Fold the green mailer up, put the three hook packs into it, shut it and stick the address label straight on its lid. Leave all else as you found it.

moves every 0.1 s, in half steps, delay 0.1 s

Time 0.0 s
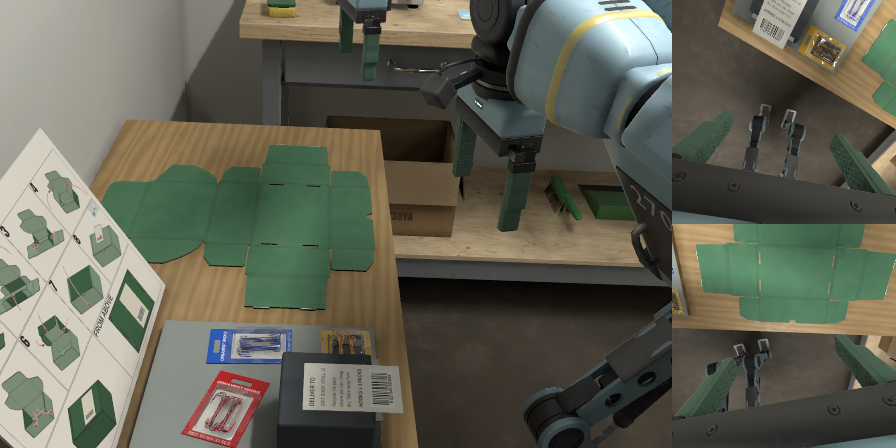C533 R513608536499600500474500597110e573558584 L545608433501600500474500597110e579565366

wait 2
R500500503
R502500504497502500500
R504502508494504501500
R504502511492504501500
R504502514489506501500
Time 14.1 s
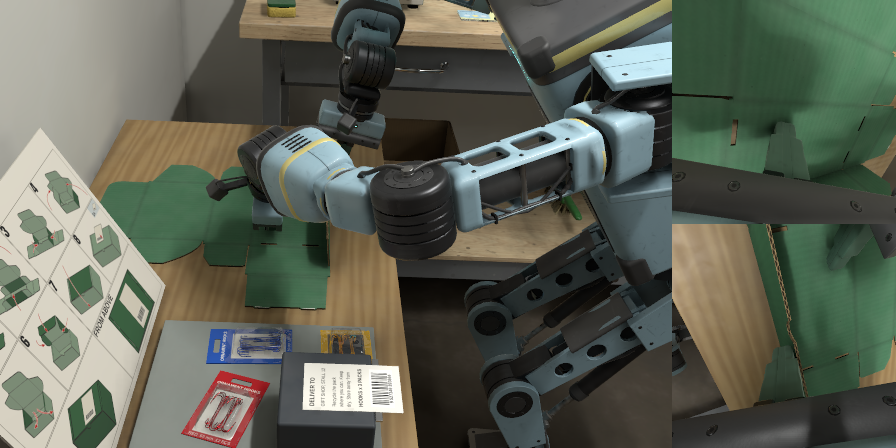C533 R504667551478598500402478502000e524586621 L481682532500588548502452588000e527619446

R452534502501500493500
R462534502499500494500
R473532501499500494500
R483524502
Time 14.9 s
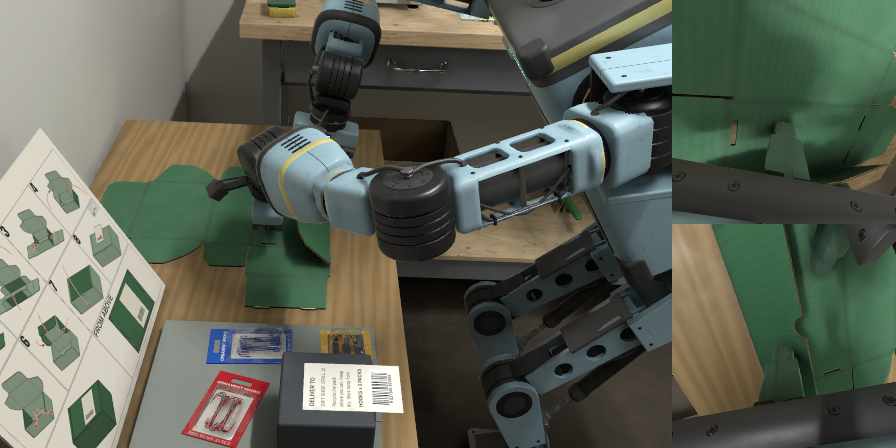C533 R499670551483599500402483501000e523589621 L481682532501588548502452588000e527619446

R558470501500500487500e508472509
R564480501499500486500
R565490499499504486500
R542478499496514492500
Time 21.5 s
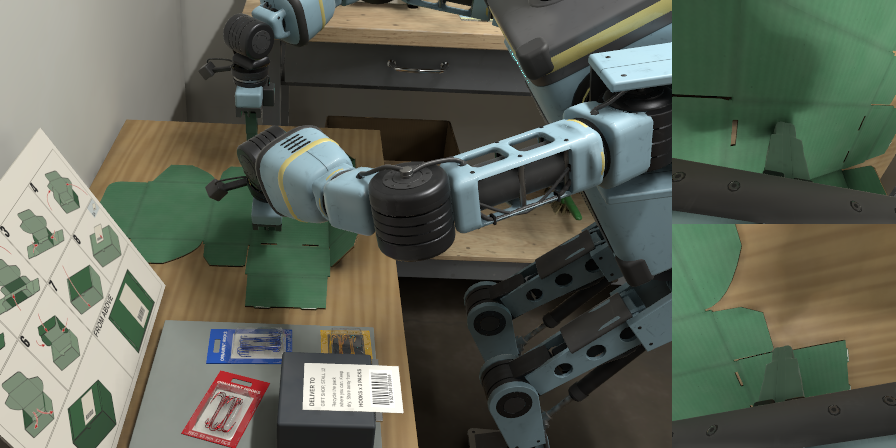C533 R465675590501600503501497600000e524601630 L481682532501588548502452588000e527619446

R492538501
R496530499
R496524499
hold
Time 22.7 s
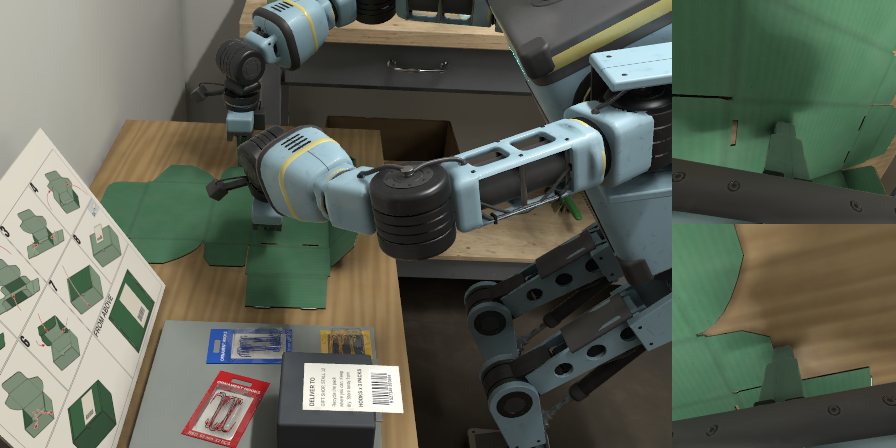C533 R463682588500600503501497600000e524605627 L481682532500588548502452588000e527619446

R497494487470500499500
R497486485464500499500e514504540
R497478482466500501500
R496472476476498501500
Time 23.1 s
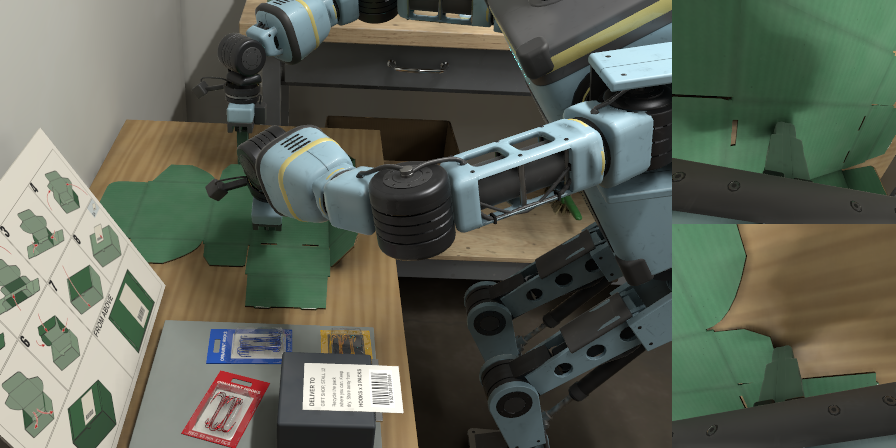C533 R463680588500599483501517599000e527606635 L481682532501588548502452588000e527619446

R497468472486498501500
R498468465
R497474459496500499500
R497484453
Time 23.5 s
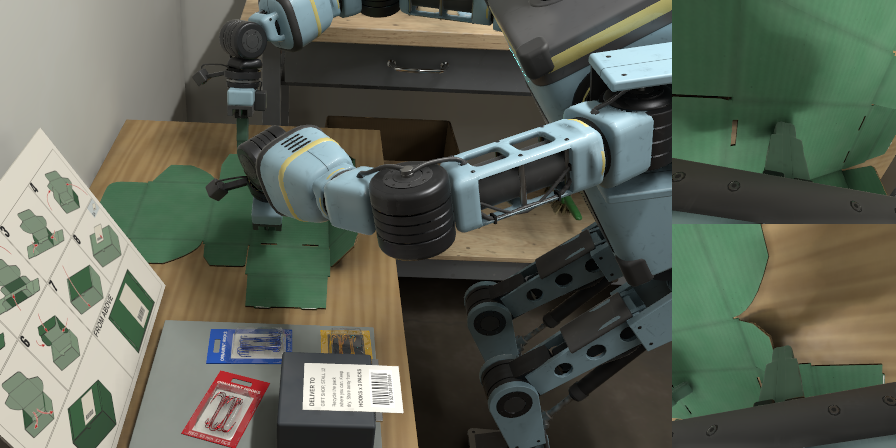C533 R463672584499597475501525597000e527603636 L481682532500588548502452588000e527619446

R498496449498500499510
R497508443498498499508
R494508444498500499520
R496506445e491500464
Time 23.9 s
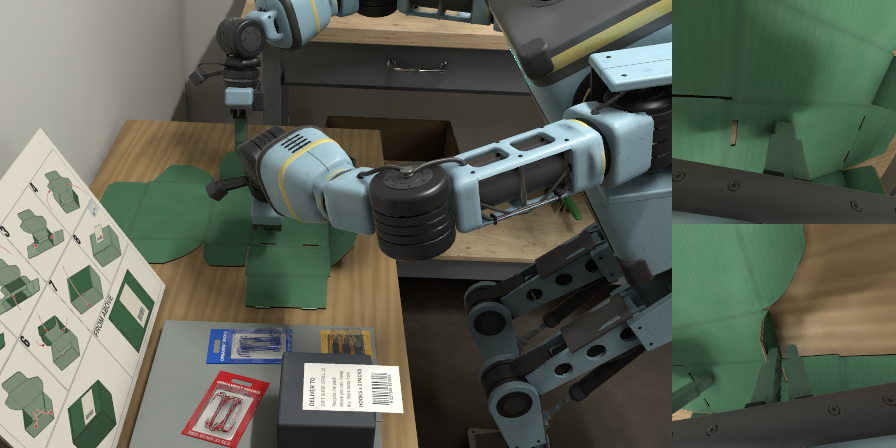C533 R463670573500597475500525597007e524604629 L481682532500588548502452588000e527619446

R496508445499500502516e489496463
R496514448
R496520451
R497528459
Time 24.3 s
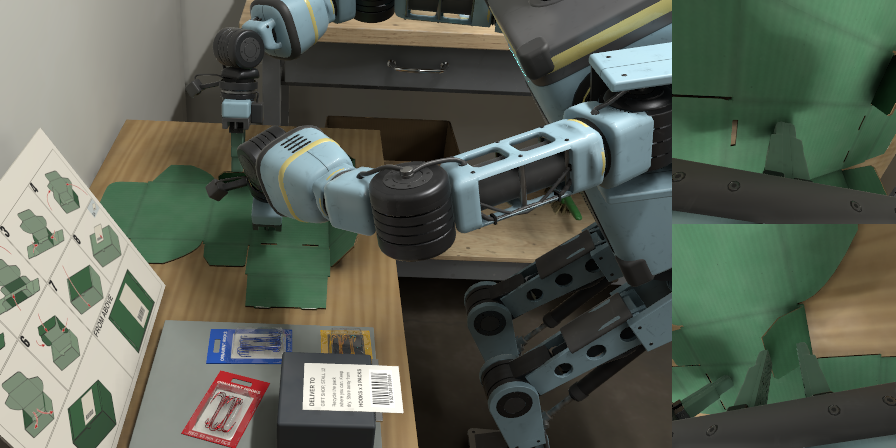C533 R463672562500597474501526597030e522605621 L481682532500588548502452588000e527619446

R497532469
R496534479
R496530486
R497522495
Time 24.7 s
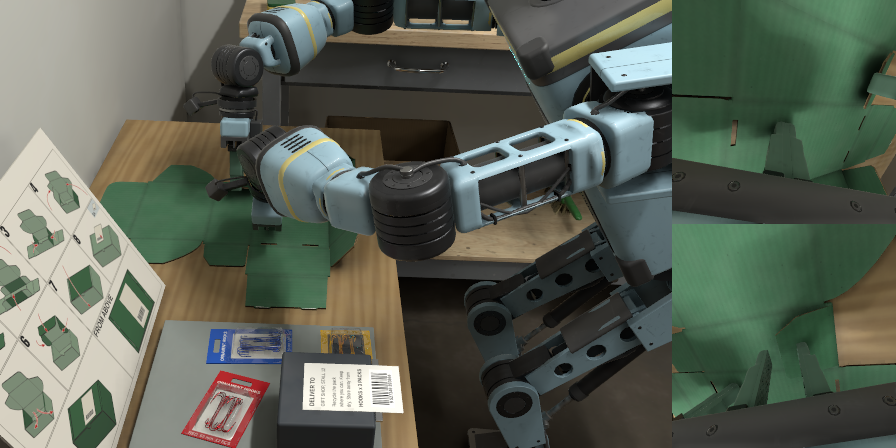C533 R463678556500597474501526597030e521609616 L481682532501588548502452588000e527619446

R496514499
R496514499
R497510500
R496492505501500498500
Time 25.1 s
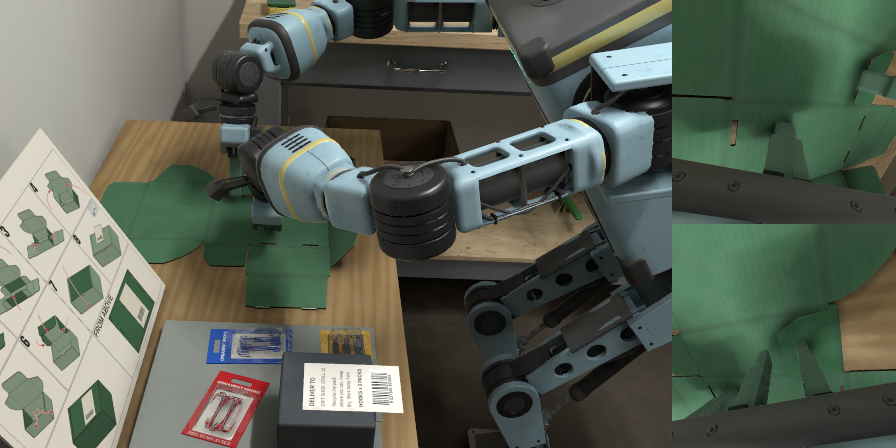C533 R463679555499597475501525597030e521609616 L481682532500588548502452588000e527619446

R497472513506500499500
R496458527511500499500e501460508
R496460540518500500500
R495470553524500499500
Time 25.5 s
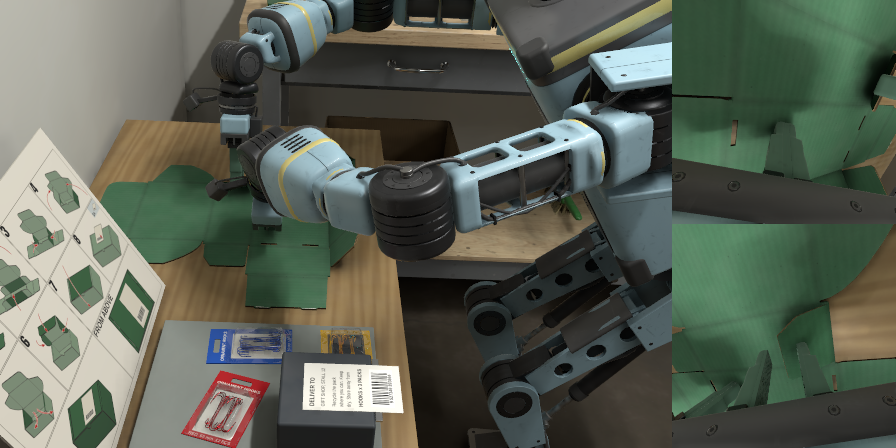C533 R463672559500598481501519598030e521602617 L481682532500588548502452588000e527619446

R497482557524500499500
R496492540516500500500
hold
hold
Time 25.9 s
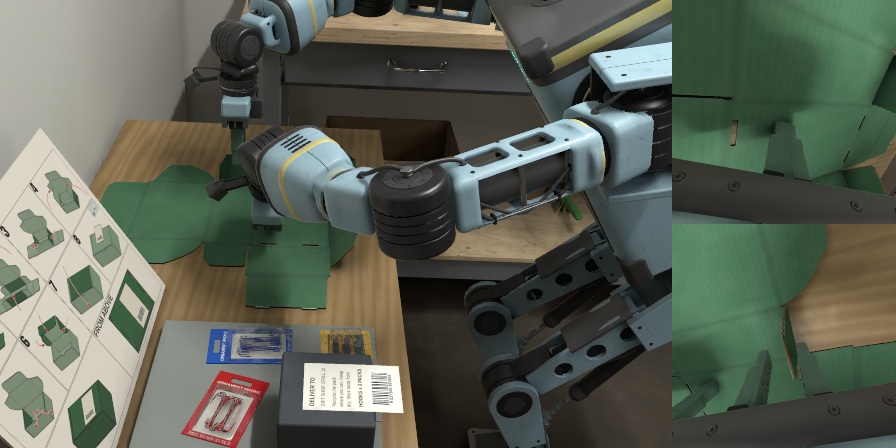C533 R463668569499600494501506600030e522599618 L481682532501588548502452588000e527619446

hold
hold
hold
R494506501
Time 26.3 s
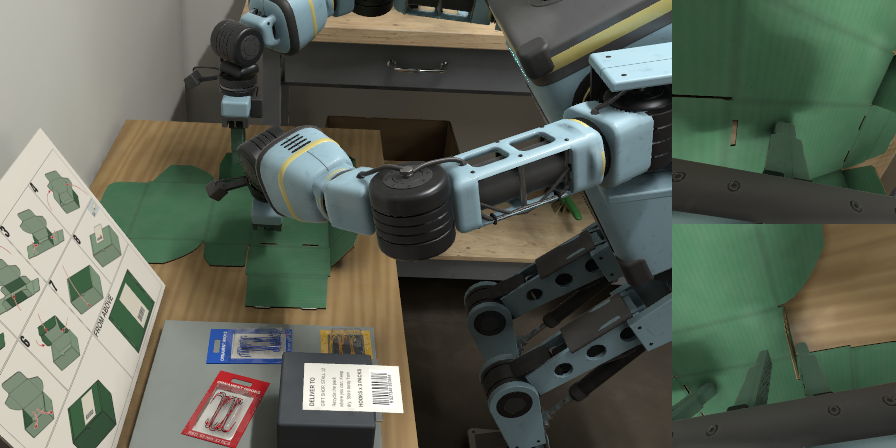C533 R463668568499600494501506600030e522599618 L481682532501588548502452588000e527619446

R493508499
hold
hold
R496500502500498500526
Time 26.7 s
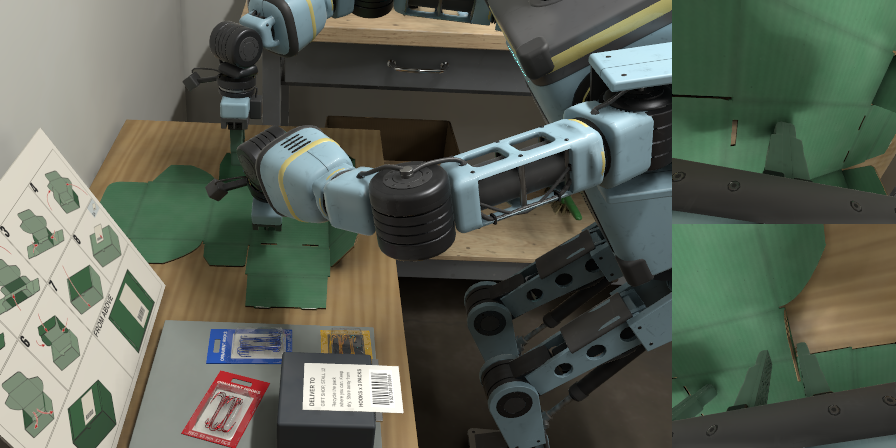C533 R462668568500600494501506600030e522599618 L481682532501588548502452588000e527619446

R496480502500484500500
R496458499499470502500
R500452497497462503500
R507458495497462503500e502472510
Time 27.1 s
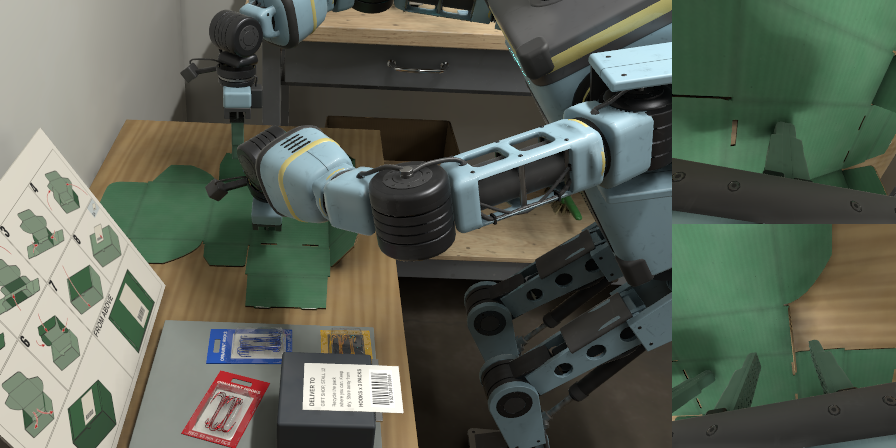C533 R462661568499600493482506598056e522596619 L481682532501588548502452588000e527619446

R517468488497462503500
R526478480497462503500
R535488477499462502500
R540492473499462502500
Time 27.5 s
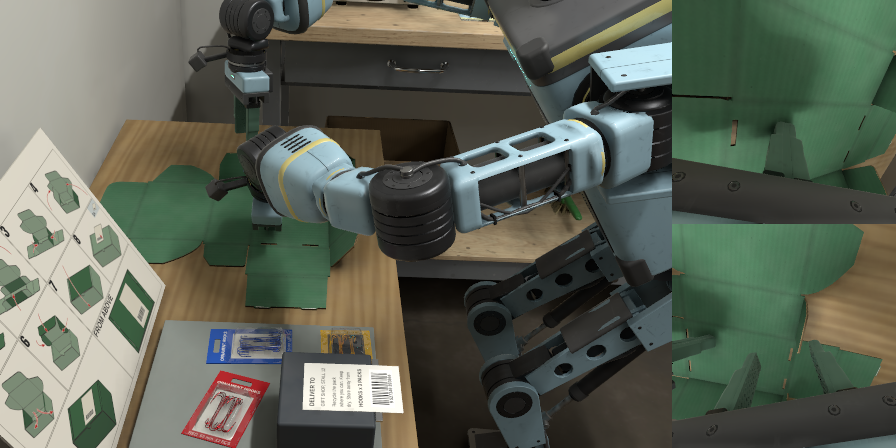C533 R469655564498600492455507589056e523592623 L481682532501588548502452588000e527619446

R544496471497462503500
R546498473497462503500e504490514
R544496474499462502500e505484507
R544496471499462502500e503490505
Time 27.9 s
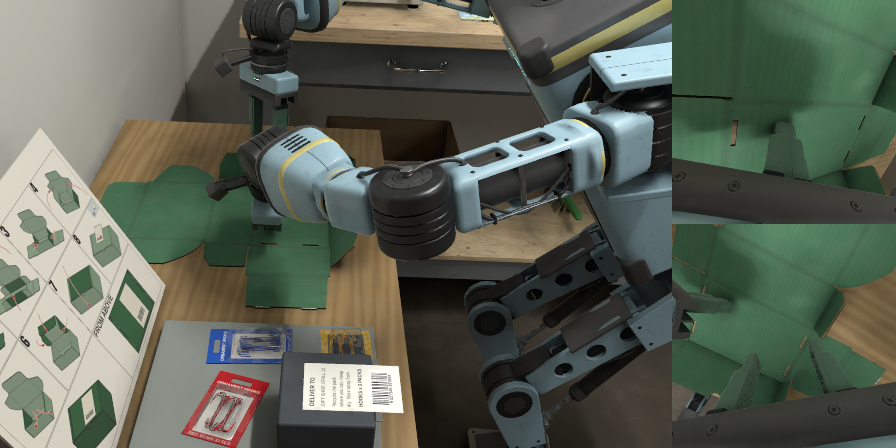C533 R479653558498600490431506573056e524589625 L481682532501588548502452588000e527619446

R544498471497462503500e502494504
R546498473497462503500
R546498478497462503500
R547504484499462502500
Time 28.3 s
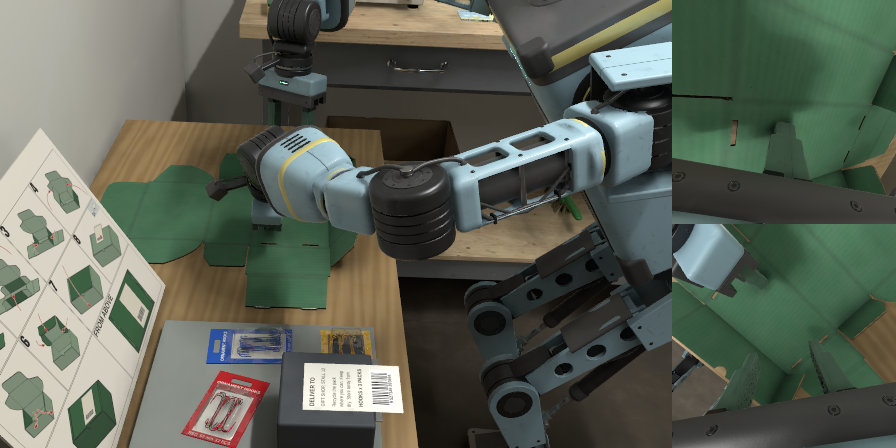C533 R490652553498599488414504550056e525588627 L481682532501588548502452588000e527619446

R549508491499462502500
R551510495499462502500
R551512498497462503500
R552516499497462503500e506502518
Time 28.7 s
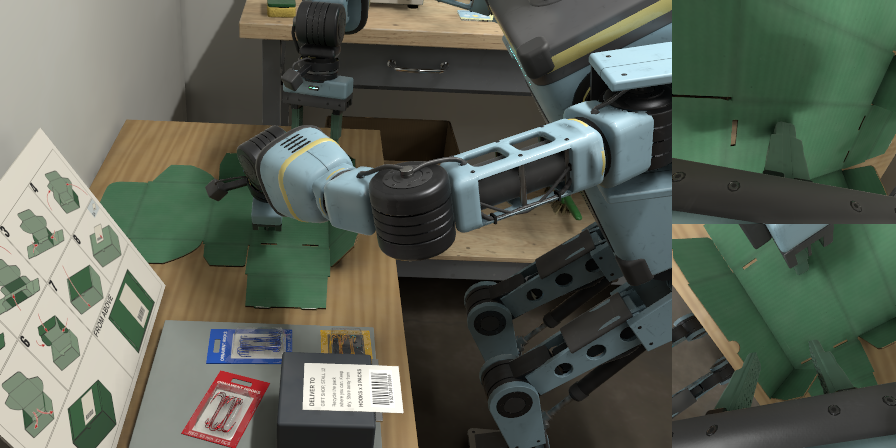C533 R501654551499599487403502524056e526589630 L481682532501588548502452588000e527619446

R551530501499464502500e503506515
R546548501499466502500e501516508
R528576500499478502500
R506590499
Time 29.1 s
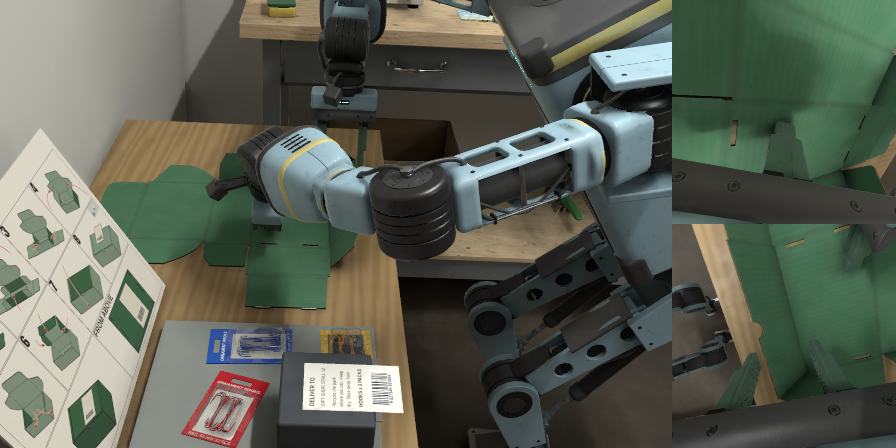C533 R511664551499599486400500501056e526593632 L481682532500588548502452588000e527619446

R474552500500498497500
R448496501
R438474501
R446484500
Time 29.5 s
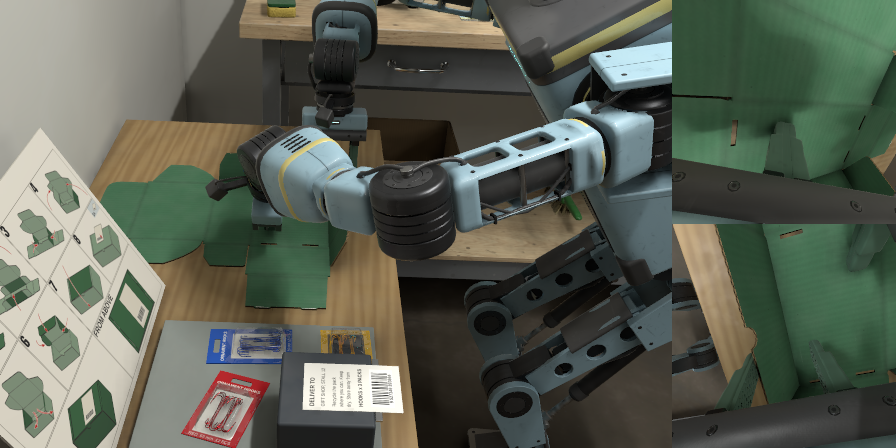C533 R503667551501599486400501500056e525597630 L481682532500588548502452588000e527619446

R464526499e494510485
R482566500e495528488
R493574502
R494562501 L503530497
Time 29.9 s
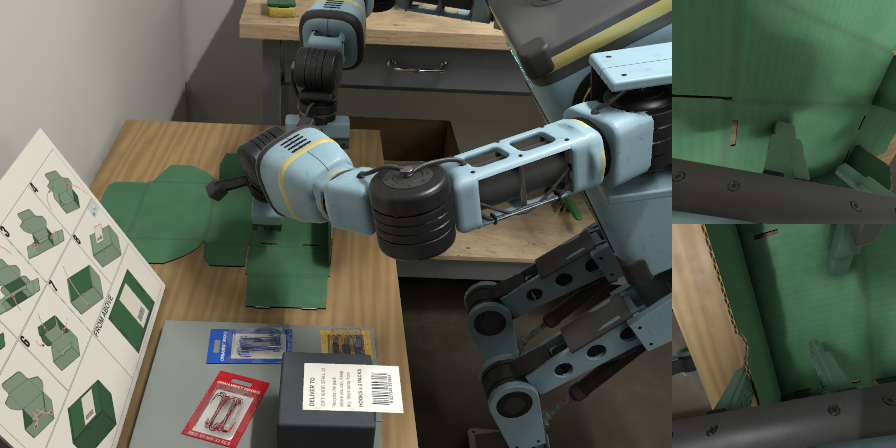C533 R499676551501599486400501500056e524602628 L481682532501588548502452588000e527619446

R496546499 L503498487493498499500
R497536500 L509460474487498500500
R499526502 L523434456486498501500
L537428445487498503500
